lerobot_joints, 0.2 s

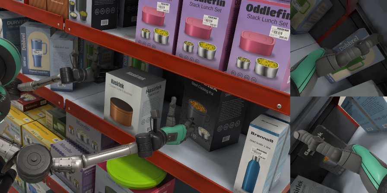R joints 63 18 -51 52 -58 25 -159, 712 -5 1266, 12 99 -3, 99 -12 -5, 73, tips 123 19 41, 23 107 124, 4 108 126, -12 104 122, -29 104 102. L joints -13 43 10 137 -19 -64 149, 475 385 1282, 99 -12 -4, -11 -99 8, 75, tips 123 -19 41, 24 -110 123, 6 -108 126, -12 -105 122, -29 -104 102. Torso joints 439. Camera 481 -1069 1832, 9 91 -41, 99 -6 10
{"right_j1.pos": 63.1, "right_j2.pos": 18.3, "right_j3.pos": -50.7, "right_j4.pos": 51.8, "right_j5.pos": -57.5, "right_j6.pos": 25.1, "right_j7.pos": -159.1, "right_grip.pos": 77, "right_thumb_x.pos": 123.3, "right_thumb_y.pos": 19.1, "right_thumb_z.pos": 41.2, "right_index_x.pos": 22.8, "right_index_y.pos": 106.9, "right_index_z.pos": 123.8, "right_middle_x.pos": 4.2, "right_middle_y.pos": 108.2, "right_middle_z.pos": 126.0, "right_ring_x.pos": -11.8, "right_ring_y.pos": 104.0, "right_ring_z.pos": 122.3, "right_little_x.pos": -29.2, "right_little_y.pos": 104.2, "right_little_z.pos": 102.0, "left_j1.pos": -12.6, "left_j2.pos": 42.5, "left_j3.pos": 9.8, "left_j4.pos": 137.3, "left_j5.pos": -18.9, "left_j6.pos": -64.4, "left_j7.pos": 148.7, "left_grip.pos": 78, "left_thumb_x.pos": 123.2, "left_thumb_y.pos": -18.9, "left_thumb_z.pos": 41.1, "left_index_x.pos": 23.8, "left_index_y.pos": -109.9, "left_index_z.pos": 122.7, "left_middle_x.pos": 5.6, "left_middle_y.pos": -108.2, "left_middle_z.pos": 125.7, "left_ring_x.pos": -12.3, "left_ring_y.pos": -105.1, "left_ring_z.pos": 122.0, "left_little_x.pos": -29.2, "left_little_y.pos": -104.2, "left_little_z.pos": 102.0, "t1.pos": 438.9}

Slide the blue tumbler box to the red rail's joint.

{"right_j1.pos": 64.1, "right_j2.pos": 16.9, "right_j3.pos": -49.5, "right_j4.pos": 46.9, "right_j5.pos": -57.8, "right_j6.pos": 22.9, "right_j7.pos": -160.5, "right_grip.pos": 77, "right_thumb_x.pos": 123.8, "right_thumb_y.pos": 19.0, "right_thumb_z.pos": 41.3, "right_index_x.pos": 23.2, "right_index_y.pos": 110.7, "right_index_z.pos": 121.6, "right_middle_x.pos": 4.2, "right_middle_y.pos": 108.1, "right_middle_z.pos": 126.0, "right_ring_x.pos": -11.7, "right_ring_y.pos": 103.9, "right_ring_z.pos": 122.4, "right_little_x.pos": -27.9, "right_little_y.pos": 104.1, "right_little_z.pos": 102.2, "left_j1.pos": -17.4, "left_j2.pos": 43.7, "left_j3.pos": 17.0, "left_j4.pos": 135.5, "left_j5.pos": -15.2, "left_j6.pos": -59.1, "left_j7.pos": 148.7, "left_grip.pos": 78, "left_thumb_x.pos": 123.2, "left_thumb_y.pos": -18.9, "left_thumb_z.pos": 41.1, "left_index_x.pos": 23.8, "left_index_y.pos": -109.8, "left_index_z.pos": 122.8, "left_middle_x.pos": 5.2, "left_middle_y.pos": -108.8, "left_middle_z.pos": 125.6, "left_ring_x.pos": -12.3, "left_ring_y.pos": -104.9, "left_ring_z.pos": 122.1, "left_little_x.pos": -28.0, "left_little_y.pos": -104.5, "left_little_z.pos": 102.1, "t1.pos": 438.6}
